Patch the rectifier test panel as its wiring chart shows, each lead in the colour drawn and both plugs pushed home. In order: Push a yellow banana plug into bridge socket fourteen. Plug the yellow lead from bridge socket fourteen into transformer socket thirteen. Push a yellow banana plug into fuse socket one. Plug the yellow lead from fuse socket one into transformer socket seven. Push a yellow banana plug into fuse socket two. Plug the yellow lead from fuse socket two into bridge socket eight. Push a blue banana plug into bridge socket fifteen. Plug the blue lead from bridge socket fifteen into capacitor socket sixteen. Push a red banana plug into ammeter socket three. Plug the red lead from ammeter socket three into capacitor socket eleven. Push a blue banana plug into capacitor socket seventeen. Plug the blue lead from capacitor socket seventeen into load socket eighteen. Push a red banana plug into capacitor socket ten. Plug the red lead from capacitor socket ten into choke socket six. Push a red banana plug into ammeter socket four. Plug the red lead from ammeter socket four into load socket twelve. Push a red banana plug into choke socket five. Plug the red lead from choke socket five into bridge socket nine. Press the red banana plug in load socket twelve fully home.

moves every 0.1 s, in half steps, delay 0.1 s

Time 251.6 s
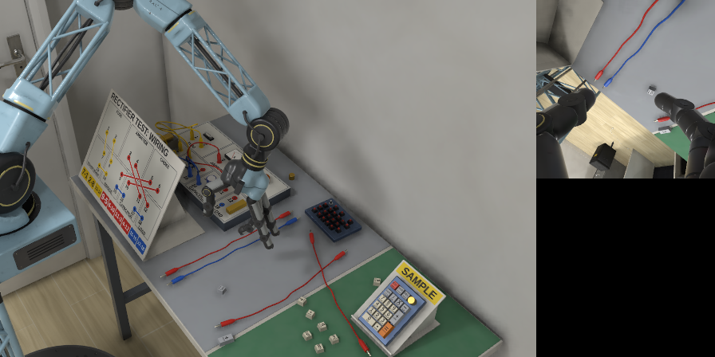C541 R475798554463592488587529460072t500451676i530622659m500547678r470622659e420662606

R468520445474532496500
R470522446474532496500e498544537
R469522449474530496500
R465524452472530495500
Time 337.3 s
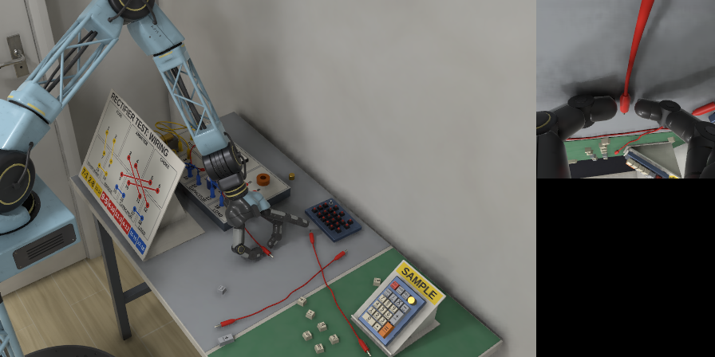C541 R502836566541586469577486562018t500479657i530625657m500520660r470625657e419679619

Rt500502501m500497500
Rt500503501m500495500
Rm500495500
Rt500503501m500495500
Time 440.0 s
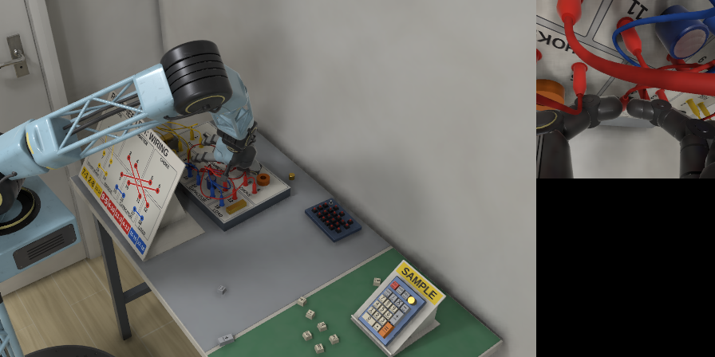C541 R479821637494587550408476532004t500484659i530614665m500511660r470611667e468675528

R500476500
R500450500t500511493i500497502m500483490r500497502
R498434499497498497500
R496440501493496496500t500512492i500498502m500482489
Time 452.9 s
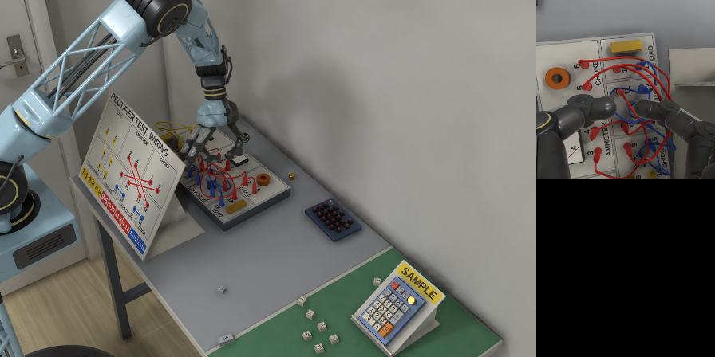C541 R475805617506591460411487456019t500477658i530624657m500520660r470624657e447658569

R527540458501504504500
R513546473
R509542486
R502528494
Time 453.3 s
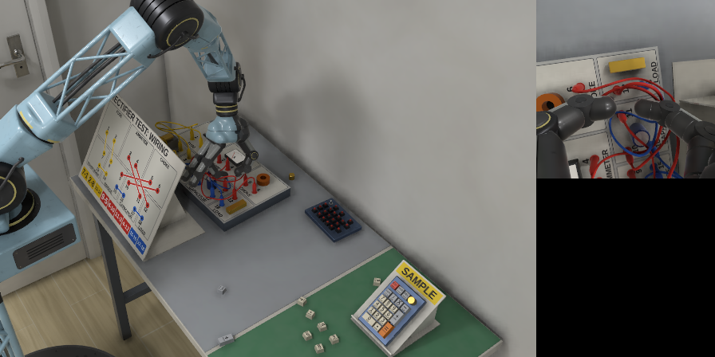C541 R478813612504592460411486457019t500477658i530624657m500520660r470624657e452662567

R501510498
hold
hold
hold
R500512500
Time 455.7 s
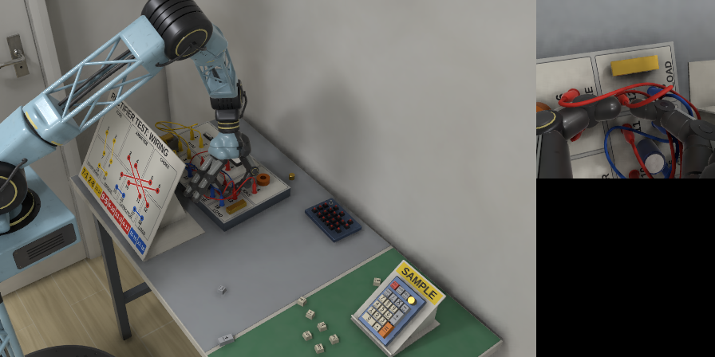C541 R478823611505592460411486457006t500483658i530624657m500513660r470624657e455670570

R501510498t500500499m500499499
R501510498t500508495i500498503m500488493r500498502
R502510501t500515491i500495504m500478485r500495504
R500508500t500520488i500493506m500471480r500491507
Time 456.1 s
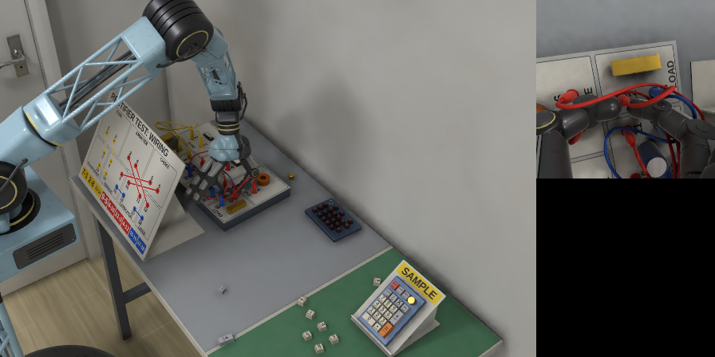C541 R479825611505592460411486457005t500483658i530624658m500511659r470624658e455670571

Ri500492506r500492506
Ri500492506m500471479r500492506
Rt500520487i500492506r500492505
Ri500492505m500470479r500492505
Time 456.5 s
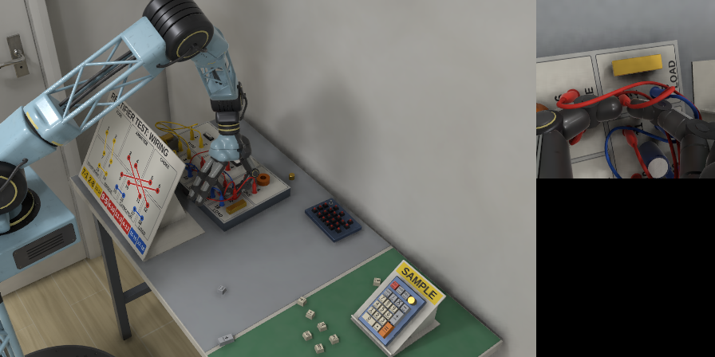C541 R479825612505592460411486457004t500484658i530614665m500512660r470613666e455670571

Ri500492505r500492505
Ri500492505r500492505
R498510499i500492505r500492505
R498512499i500492504r500492504
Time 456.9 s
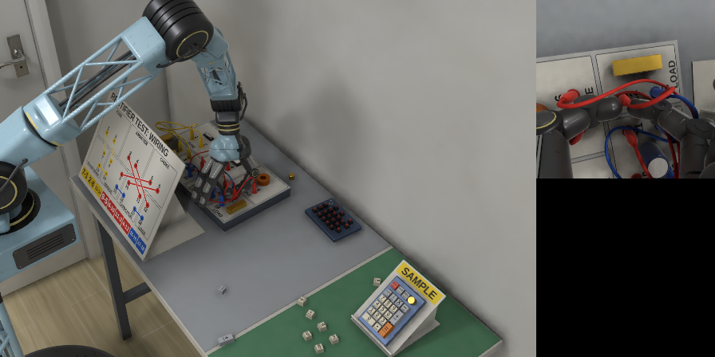C541 R479825612505592460411486457004t500484658i530604671m500512660r470603672e455670571

R498514499i500493504
R498516499i500494503
Rr500497501
hold
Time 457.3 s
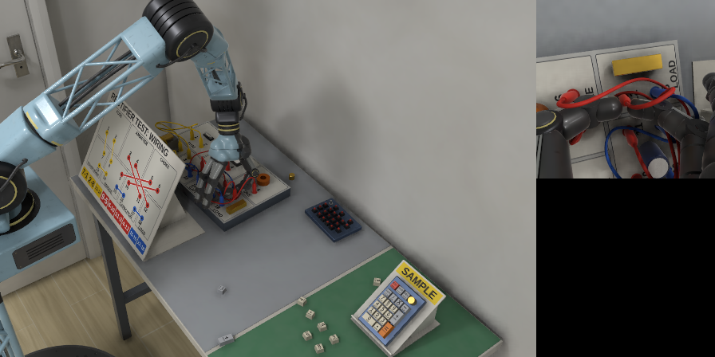C541 R479825612505592460411487457004t500484658i530596676m500512660r470596676e455671571

hold
hold
hold
R499510497t500517489i500503499m500472480r500503499
R498506499t500511494i500514492m500483489r500513493
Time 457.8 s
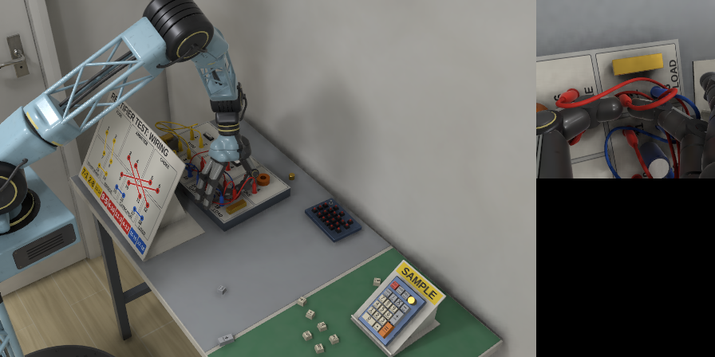C541 R479826612505592460411486457004t500484657i530596676m500512660r470596676e455671571

R498504499t500500499i500523486m500499498r500521488
R498502499t500500501i500520487m500502500
R498498499t500496501i500517488m500506500r500516489
R500494500t500498501m500504501r500511491
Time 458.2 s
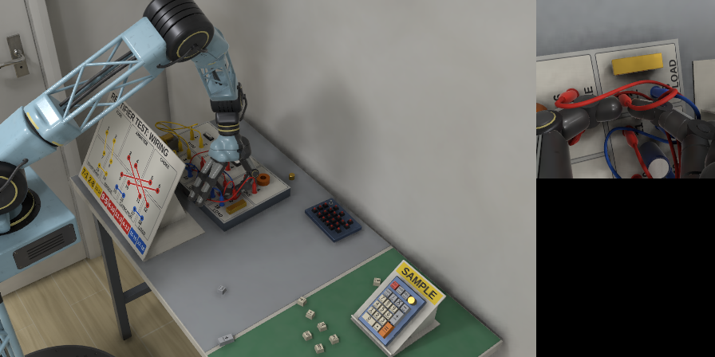C541 R478825612505592460411486457007t500483658i530619662m500514660r470617663e455671571

R499484502t500494500m500507500
R498474506t500493500m500508500
R495464509t500493500i500501499m500508500
R494458513t500495500m500506500e491478489
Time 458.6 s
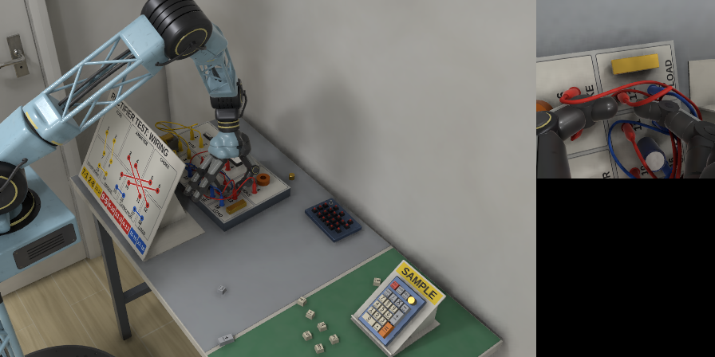C541 R478821612505592460411486457021t500477658i530624657m500522660r470624657e454668570

R493450515m500501500e487474487
R493440515t500501500
R494432511t500506499i500497502m500494498r500497502
R496432507t500502500i500501500m500499500r500501500
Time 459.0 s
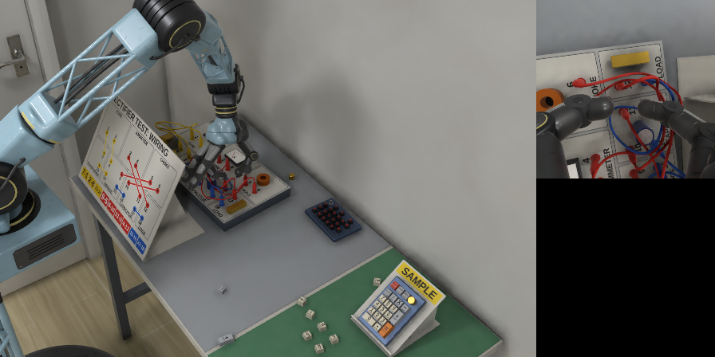C541 R477809615505592461411486457022t500476657i530624658m500522659r470624658e450661567

R499456504i500501499r500501499
Rt500503499i500498502m500494498r500498502
Rt500500501i500501500m500499501r500501500
R503502499t500501499i500500501m500497499r500500501
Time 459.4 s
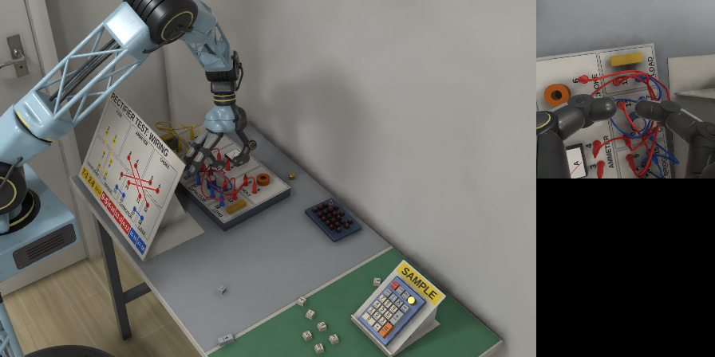C541 R476804616505592460411486457016t500479657i530623658m500518659r470623658e448658566

Rt500499501i500502499m500502502r500502499
hold
R502494501
R517462499
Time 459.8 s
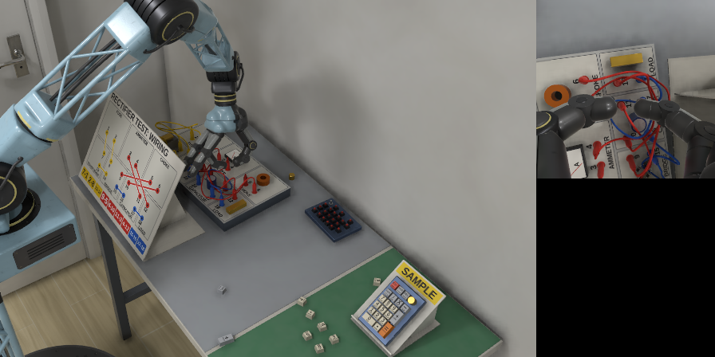C541 R477804616505592460411486457018t500478658i530624657m500520660r470624657e448658566

R535426497
R548408489
R551410481
R553418467
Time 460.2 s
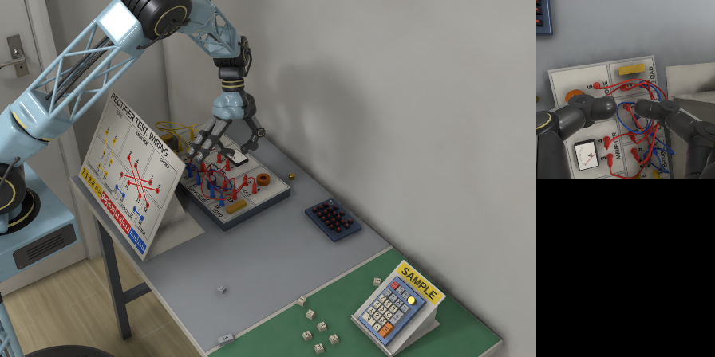C541 R485788614505592461411486457018t500478658i530625657m500520660r470625657e445651560

R554422459
R554424453e489472452
R551430456
R533454471
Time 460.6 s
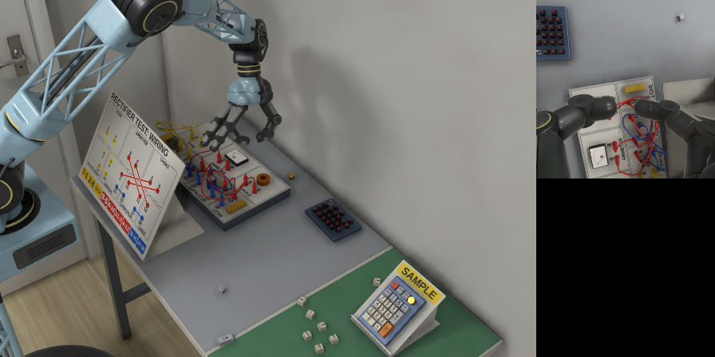C541 R496772605505592461411486456018t500478658i530625657m500520660r470625657e442645550

hold
hold
hold
hold
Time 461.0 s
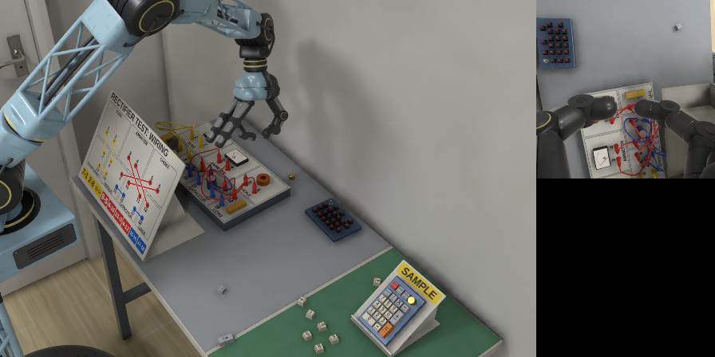C541 R497770604505592460411486457018t500478658i530625657m500520660r470625657e442644549

hold
hold
hold
hold
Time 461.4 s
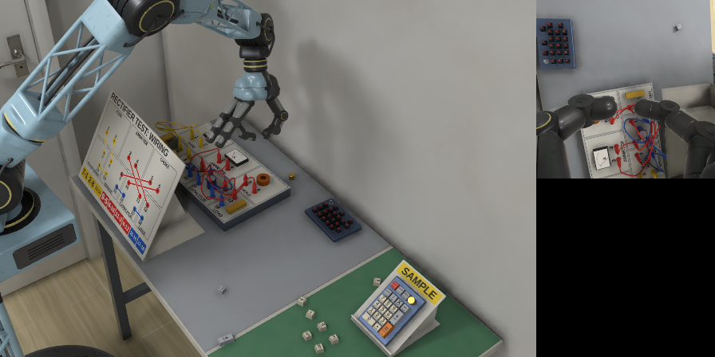C541 R497770604505592460411486457018t500478658i530625657m500520660r470625657e442644549

hold
hold
hold
hold
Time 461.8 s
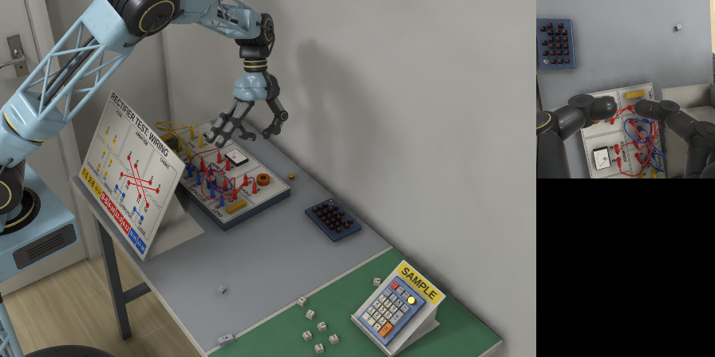C541 R497770604505592460411486457018t500478658i530625657m500520660r470625657e442644549

done
